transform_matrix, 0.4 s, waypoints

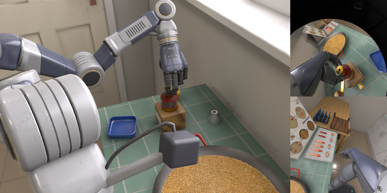R 458 -256 279, 25 18 -95, -2 -98 -19, 96, tips 15 -12 123, 21 106 124, 4 106 125, -13 107 122, -28 104 102. L 538 349 153, 0 0 -100, -13 99 0, 27, tips 15 -25 124, 24 -68 125, 7 -68 125, -10 -41 66, -21 -39 60. Base. Camera 481 -351 633, -3 81 -58, 100 -3 -8
right matrix: 0.967 -0.017 0.255 0.458 -0.065 -0.981 0.181 -0.256 0.247 -0.192 -0.950 0.279; gripper: 0.096; thumb: 0.015 -0.012 0.123; index: 0.021 0.106 0.124; middle: 0.004 0.106 0.125; ring: -0.013 0.107 0.122; little: -0.028 0.104 0.102
left matrix: -0.992 -0.130 0.000 0.538 -0.130 0.992 0.005 0.349 -0.001 0.005 -1.000 0.153; gripper: 0.027; thumb: 0.015 -0.025 0.124; index: 0.024 -0.068 0.125; middle: 0.007 -0.068 0.125; ring: -0.010 -0.041 0.066; little: -0.021 -0.039 0.060
base: 0.000 0.000 0.000

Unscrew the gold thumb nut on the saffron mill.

right matrix: 0.967 -0.017 0.256 0.458 -0.065 -0.981 0.181 -0.257 0.248 -0.192 -0.950 0.279
left matrix: -0.984 -0.177 -0.002 0.538 -0.177 0.984 0.003 0.351 0.001 0.003 -1.000 0.153; gripper: 0.005; thumb: 0.019 -0.060 0.110; index: 0.021 -0.051 0.120; middle: 0.006 -0.052 0.118; ring: -0.010 -0.041 0.063; little: -0.020 -0.039 0.057
